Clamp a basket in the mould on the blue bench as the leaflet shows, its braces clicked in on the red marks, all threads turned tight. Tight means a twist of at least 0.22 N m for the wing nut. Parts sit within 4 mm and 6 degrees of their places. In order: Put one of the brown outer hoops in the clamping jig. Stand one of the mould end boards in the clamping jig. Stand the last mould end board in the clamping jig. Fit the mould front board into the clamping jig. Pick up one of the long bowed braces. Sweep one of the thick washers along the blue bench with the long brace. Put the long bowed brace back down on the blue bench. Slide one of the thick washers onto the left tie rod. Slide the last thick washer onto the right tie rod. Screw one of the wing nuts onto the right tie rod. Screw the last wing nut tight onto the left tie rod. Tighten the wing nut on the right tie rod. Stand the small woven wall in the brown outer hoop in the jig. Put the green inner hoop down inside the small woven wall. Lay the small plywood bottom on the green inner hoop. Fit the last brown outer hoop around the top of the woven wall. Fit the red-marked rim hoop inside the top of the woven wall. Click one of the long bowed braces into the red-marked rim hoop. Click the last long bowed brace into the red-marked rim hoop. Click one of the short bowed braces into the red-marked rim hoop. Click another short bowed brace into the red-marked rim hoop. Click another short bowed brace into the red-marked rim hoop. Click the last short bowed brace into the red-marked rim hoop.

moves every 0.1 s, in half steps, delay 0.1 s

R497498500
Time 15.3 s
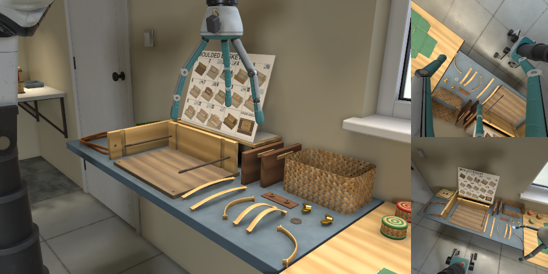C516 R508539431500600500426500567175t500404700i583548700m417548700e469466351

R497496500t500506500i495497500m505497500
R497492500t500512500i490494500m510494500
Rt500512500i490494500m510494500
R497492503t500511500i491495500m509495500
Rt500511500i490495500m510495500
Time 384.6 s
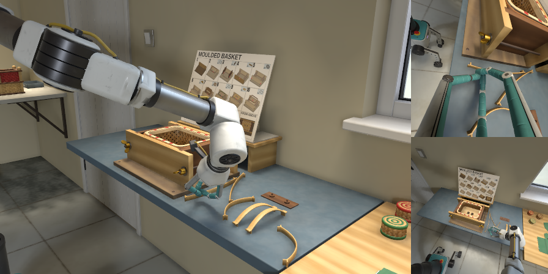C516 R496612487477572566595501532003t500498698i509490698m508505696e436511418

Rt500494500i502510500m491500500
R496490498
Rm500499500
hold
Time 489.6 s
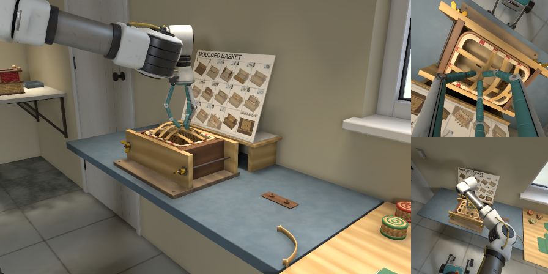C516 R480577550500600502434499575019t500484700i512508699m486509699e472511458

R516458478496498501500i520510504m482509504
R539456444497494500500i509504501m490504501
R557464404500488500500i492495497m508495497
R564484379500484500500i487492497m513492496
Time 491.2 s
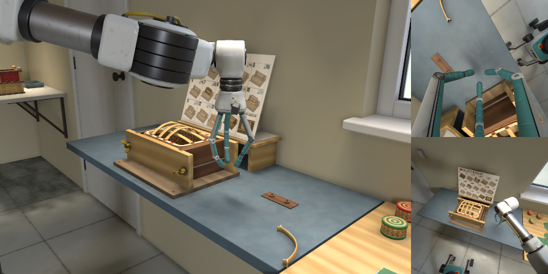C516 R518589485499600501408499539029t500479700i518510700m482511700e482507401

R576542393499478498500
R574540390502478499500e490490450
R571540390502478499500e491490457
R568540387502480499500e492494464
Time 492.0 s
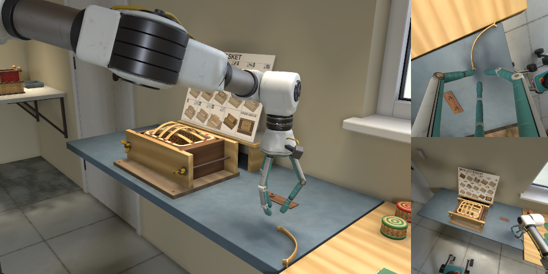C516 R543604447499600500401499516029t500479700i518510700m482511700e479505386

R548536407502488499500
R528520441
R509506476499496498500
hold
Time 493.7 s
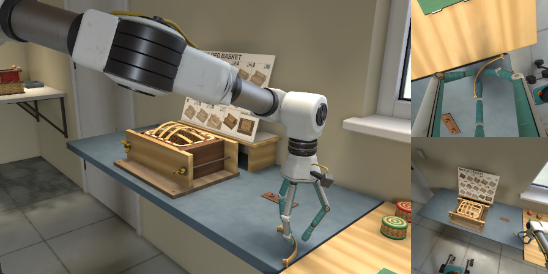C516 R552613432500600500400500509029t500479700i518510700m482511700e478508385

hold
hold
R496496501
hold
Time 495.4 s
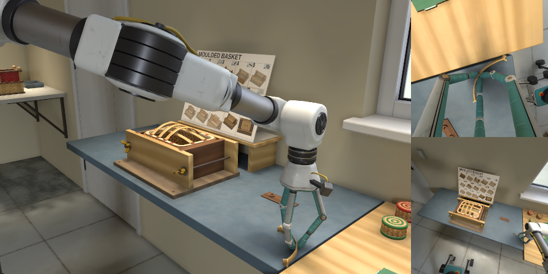C516 R552617432500600500400500509002t500490700i505504699m495504699e478510386

hold
hold
R497482500
R495466504
R496448525
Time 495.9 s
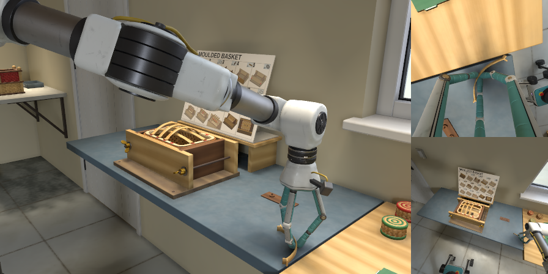C516 R552616432500600500400500509001t500491699i505504699m496504699e478509386

R492438552
R488432583
R481430602
R473430612e517492549
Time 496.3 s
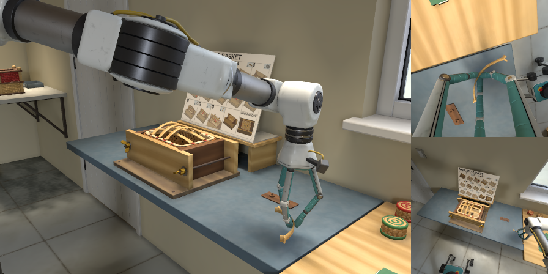C516 R551606442500600501400500509001t500491699i505504699m496504699e479507387

R466432615e515490551
R460434615500500497500
R454436615505500493500
R449438612514500485500
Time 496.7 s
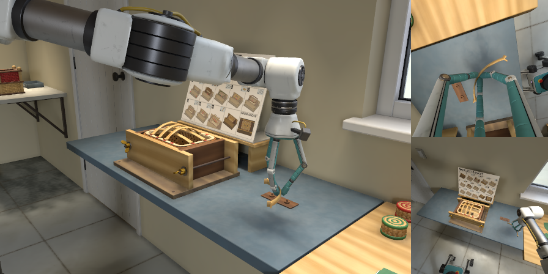C516 R546595461501600501400501509001t500491699i505504699m496504699e481505394

R443442608523500477500
R439446607526498472500
R435448605528494468500
R431450606526488466500
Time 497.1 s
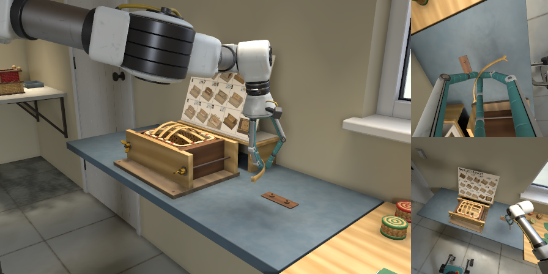C516 R538585481514598512401513510001t500491699i505504699m496504699e481504393

R425454606525482465500
R421456604524478463500
R417460602521476463500e497516503
R413462601521476460500e498522513
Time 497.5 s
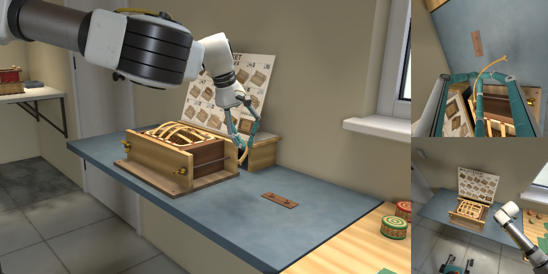C516 R527577500532590528406533503001t500491699i505504699m496504699e480506391

R409466596518476457500
R402470591518478457500
R398472587517478456500
R393476584516480454500
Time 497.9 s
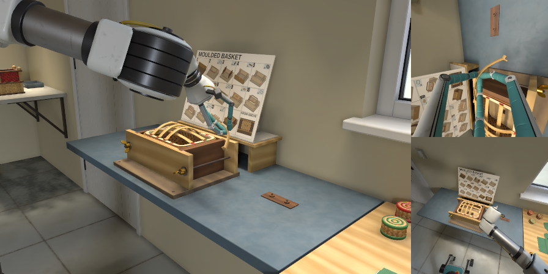C516 R513571517548577542417555495001t500491699i505504699m496504699e480511395

R387480581516480451500
R381486573515482450500
R377490566515482447500
R372498554513484446500e467576569
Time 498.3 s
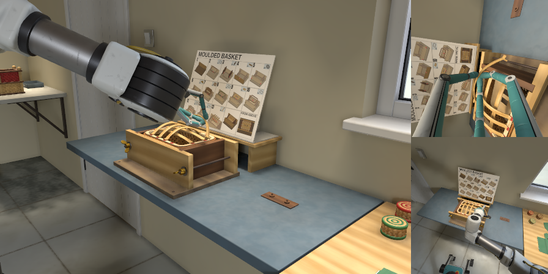C516 R495567531562557554436576492001t500491699i505504699m496504699e477522405

R370506545514486443500e460578570
R366520533514488440500e452580569
R367532521514490437500e442582564
R372554500513492433500e436582554
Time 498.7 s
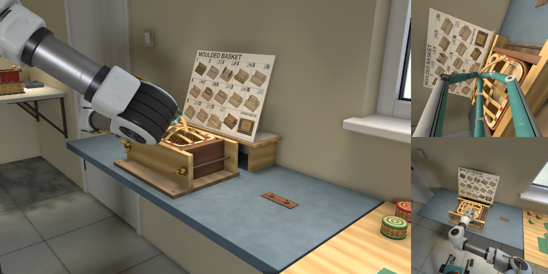C516 R474568539572530563465594494001t500491699i505504699m496504699e471536418

R386566486513494436500e435576544
R420552482509496452500
hold
R487504498
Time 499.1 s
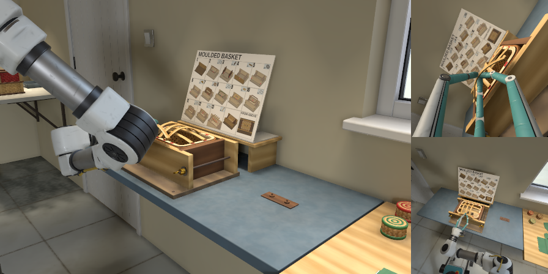C516 R457575538575501566498600500001t500491699i505504699m496504699e460550427

hold
R497498500
hold
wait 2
R499498498
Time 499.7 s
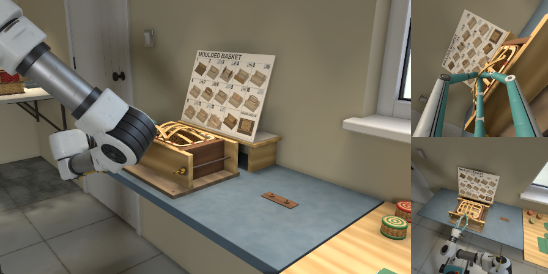C516 R456576538575500566500600500001t500491699i505504699m496504699e459550427

hold
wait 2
R497512503499498498500
R497524505
R495528504
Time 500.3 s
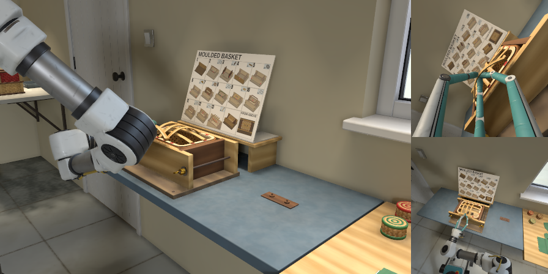C516 R456576538575500566500600500001t500491699i505504699m496504699e459550427

R497522503
hold
hold
hold
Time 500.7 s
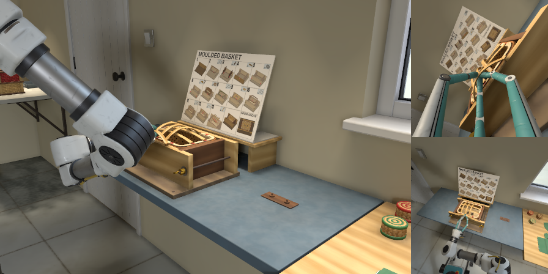C516 R456580538574500567500600500001t500490699i505504699m496503699e458552427

Rt500509497i491494496
Rt500505498i496497498m504497498
Rt500497499i505502499m495502499
Rt500492500i511506501m488506501
Rt500491500i511506501m488506501
R497498500
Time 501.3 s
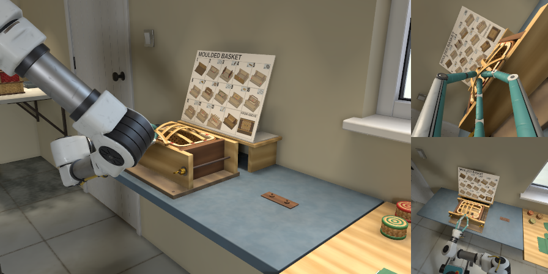C516 R456581538574500567500600499016t500484699i512507699m488507699e458552427

Rt500498500
hold
hold
R497498500
R497500500
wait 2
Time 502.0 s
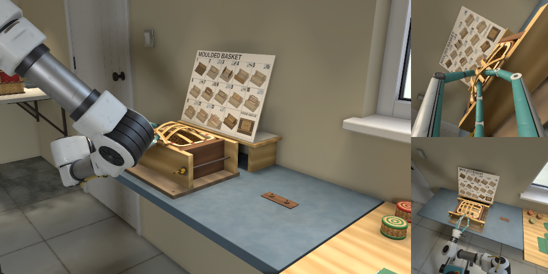C516 R456581538575500567500600499026t500480699i516510700m483510700e458552427

hold
R473498478t500498500i503501500m498501500
R449496460t500494500i506503500m495503500
R428488457498500501500i505503500e485516489
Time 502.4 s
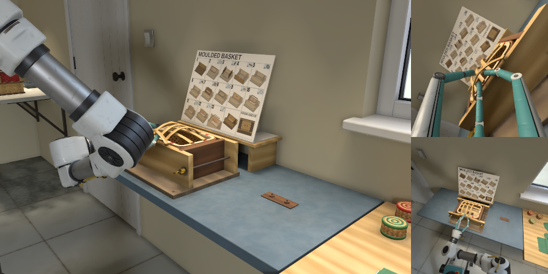C516 R455581538575500567500600500027t500480699i517510700m483510700e458552427

R424472474494500505500
R438448523482500519500
R456430568470500532500
R485424604462500544500
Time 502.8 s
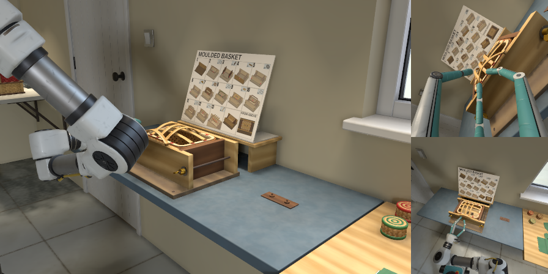C516 R443576535574509566494600493038t500474699i522513700m478513700e455555427

R510430617456500550500e508466594
R531442608454500554500e515454590
R541452592454500554500
R544464562453500555500
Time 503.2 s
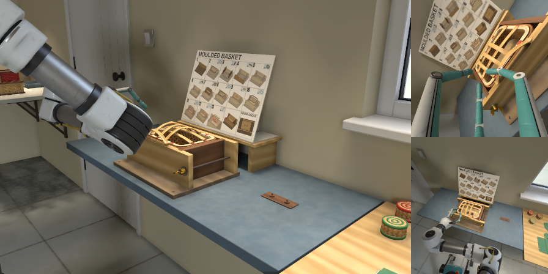C516 R444568551568541560470591472038t500474699i522513700m478513700e455550442

R542472535453498555500
R540482503453498555500
R537492475454500554500
R533504450454500554500e531458499
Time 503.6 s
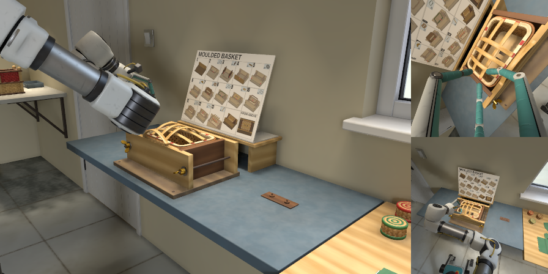C516 R452566558546578541442562448038t500474699i522513700m478513700e458542453

R528512432453500552500e552438483
R525522419451500554500e567420470
R522528419454500551500e566414466
R512522441468502539500e546438473
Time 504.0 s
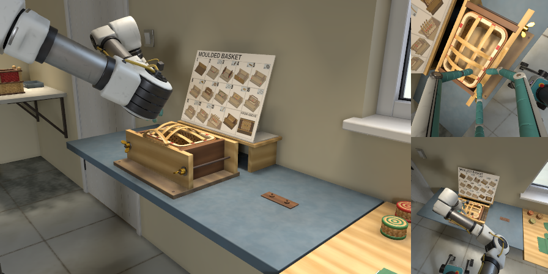C516 R456570545519597517428525436038t500474699i522513700m478513700e465533451

R503510468
R496502490494500508500
hold
R496498501
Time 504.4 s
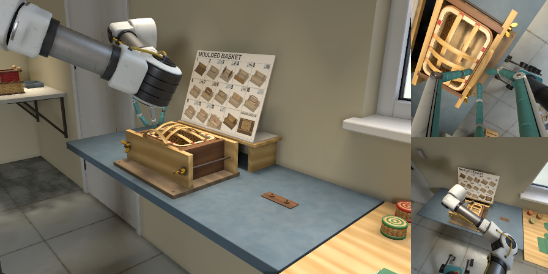C516 R457573538506600506425509434038t500474699i522513700m478513700e471525448

hold
hold
R494520500e505496493
R493538498502502499500e508492488
R493538498e508492488
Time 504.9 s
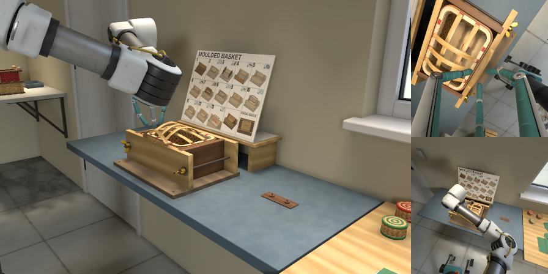C516 R456573539506600506425509434038t500474699i522513700m478513700e471524448

hold
R497504500500500500500
hold
hold
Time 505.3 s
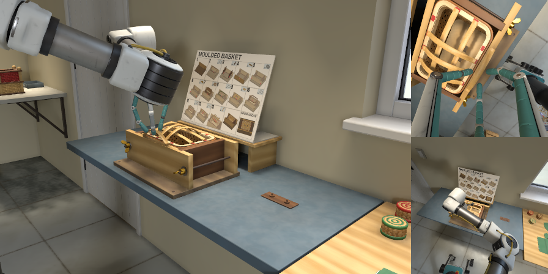C516 R456578538507600506425509435038t500474699i522513700m478513700e472524447

R497498500
Rt500505500i495497500m505497500
hold
Rt500505500m505497500
